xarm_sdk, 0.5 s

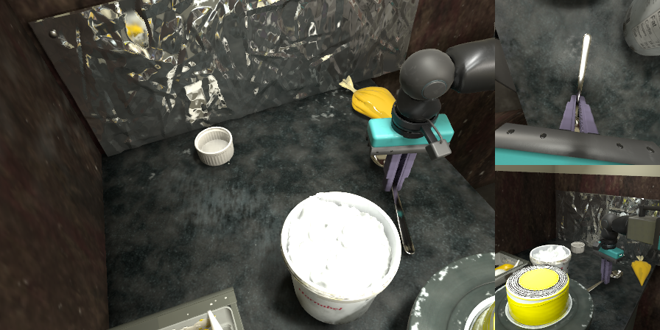R 582 277 30, 2 -3 -100, 89 45 0, 9. Camera 560 791 646, 39 -54 -75, -88 -47 -12
arm.set_servo_cartesian([581.6, 276.5, 29.8, 179.9, 2.0, 116.9])
arm.set_gripper_position(57)

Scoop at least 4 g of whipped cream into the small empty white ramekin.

arm.set_servo_cartesian([569.9, 304.3, 136.2, 180.2, -3.7, 112.0])
arm.set_gripper_position(1)
